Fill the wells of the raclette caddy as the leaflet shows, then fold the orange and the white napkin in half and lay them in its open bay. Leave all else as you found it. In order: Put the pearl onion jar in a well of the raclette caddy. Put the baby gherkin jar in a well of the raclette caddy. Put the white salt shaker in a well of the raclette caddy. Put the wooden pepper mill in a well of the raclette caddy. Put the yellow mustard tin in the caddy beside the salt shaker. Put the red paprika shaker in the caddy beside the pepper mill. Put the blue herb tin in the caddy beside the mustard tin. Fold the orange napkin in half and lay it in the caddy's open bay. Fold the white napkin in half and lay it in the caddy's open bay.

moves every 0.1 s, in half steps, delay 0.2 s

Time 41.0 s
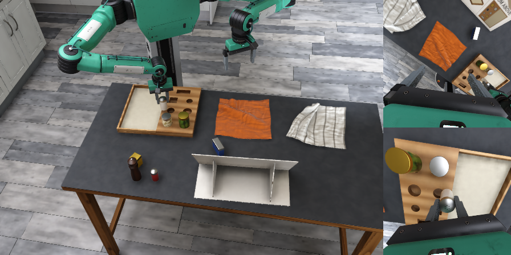C547 R449815589499600500401499483035e363730569 L532754574500600500405500467110e588715648

R503500503
hold
hold
hold
hold
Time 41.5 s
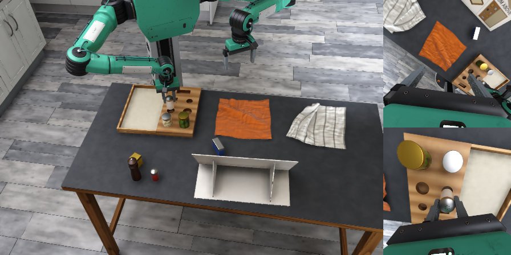C547 R451816590500600500401500483035e366731568 L532754574500600500406500467110e588715648

hold
hold
hold
R496500502
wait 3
R498506501
R498514501
R498518501
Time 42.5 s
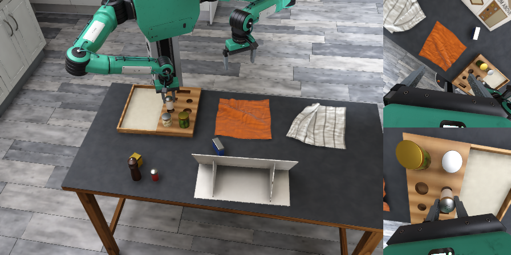C547 R451816590500600500401500483035e365731569 L532754574500600500405500467110e588715648

R498518501
R499520503
R499520503
R501520502
R498524501
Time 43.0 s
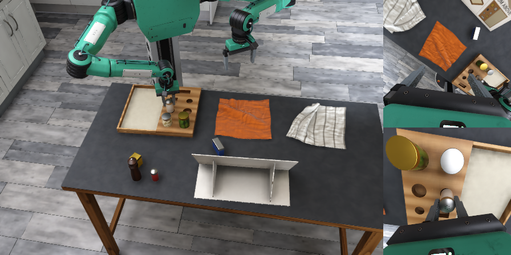C547 R451822590500600500401500483035e366735568 L532754574500600500405500467110e588715648

R499522503
R499518503
hold
R496506502
hold
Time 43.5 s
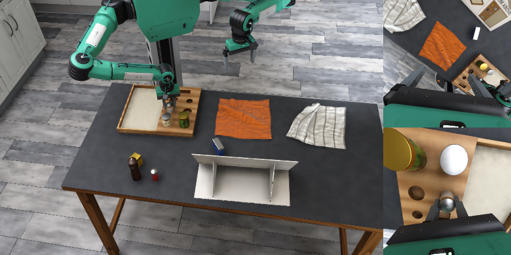C547 R451826590499600500401500483035e367738568 L532753574500600500405500467110e588715648

hold
R496506502500500500517
hold
hold
R499500503
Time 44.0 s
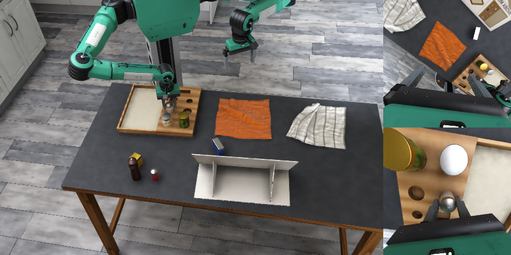C547 R451827590500600500401500483052e367738568 L532754574500600500406500467110e588715648

hold
hold
hold
hold
R500486500
R497472499500500500514e500480500
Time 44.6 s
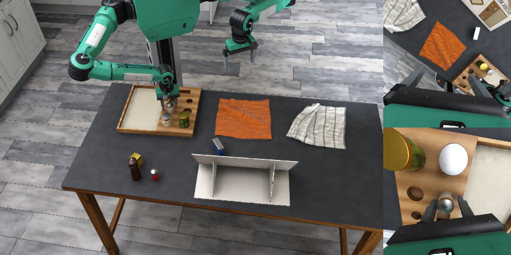C547 R451827590500600500401500483052e367738568 L532754574500600500405500467110e588715648

R492448491
R482430477
R466428456
R450436439
R440452426
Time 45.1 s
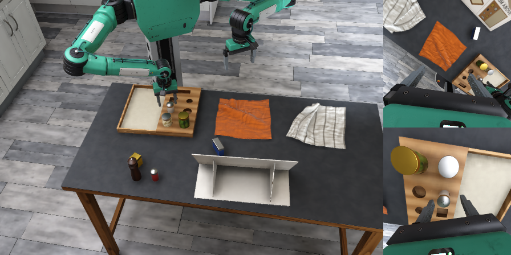C547 R447814585500600500401500483066e360730570 L532754574500600500406500467110e588715648

R437466418e438478529
R437478414e442484527
R439482413e452492525
R442484412e465496520
R447486407e480498513
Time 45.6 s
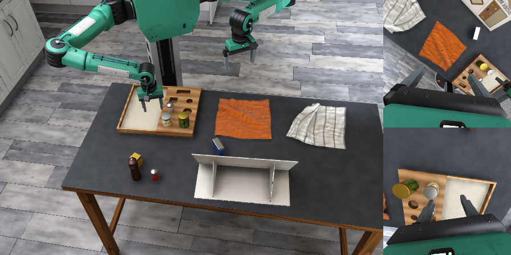C547 R431805563500600501401500483066e343724578 L532753574500600500406500467110e588715648

R454484404
R460486402
R467484399
R474484398
R482484397e537496480
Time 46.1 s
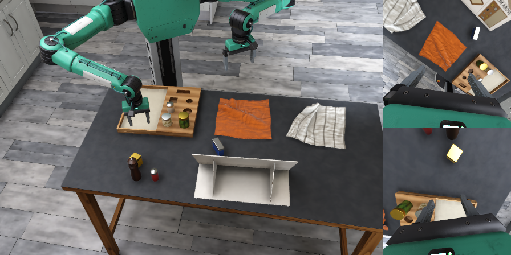C547 R420802537500600501401501483066e339725580 L531753574500600500405500467110e588715648

R488486396
R492486395
R492488397
R493492403
R493500414496500502500e567512473
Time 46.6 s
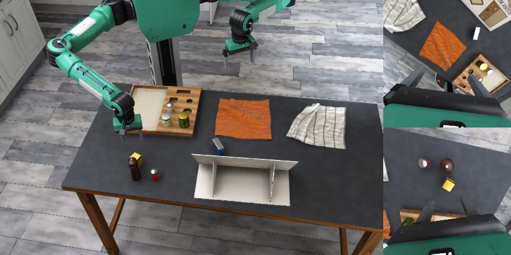C547 R416798507501600501401501483066e350725574 L531754574500600500405500467110e588715648

R496506441e556510478
R499510468
R500508489
hold
hold
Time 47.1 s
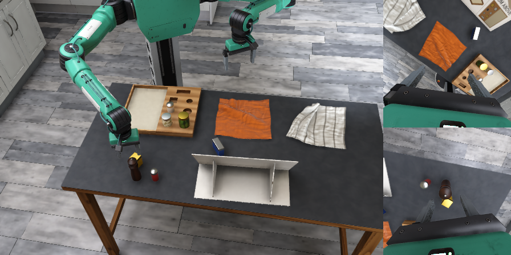C547 R415800495500600500401500483066e360728570 L532754574500600500405500467110e588715648

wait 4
R502496504
hold
hold
hold
R501510502
R501524502
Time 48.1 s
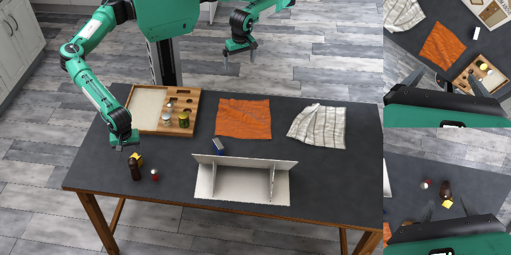C547 R415800495500600500401500483066e360727570 L532754574500600500405500467110e588715648

R503540503
R503550501
R503556501
R502554504
R502544504e523520492
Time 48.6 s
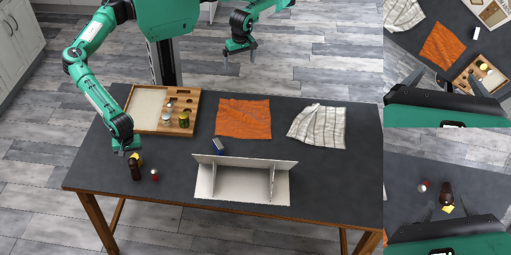C547 R416811495500600500401500483066e363733569 L532754574500600500405500467110e588715648

R501530502e521516493
R503514501500500500500
hold
hold
R499496503500500500466
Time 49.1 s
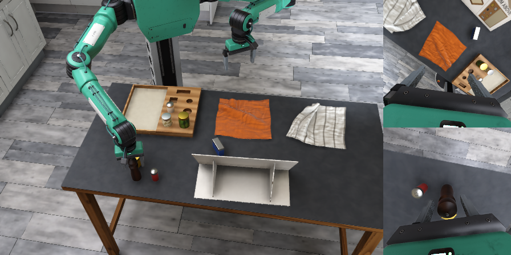C547 R416819495500600500401500483066e365737569 L532754574500600500405500467110e588715648

hold
hold
hold
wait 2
R499484503498500501490
R500468504
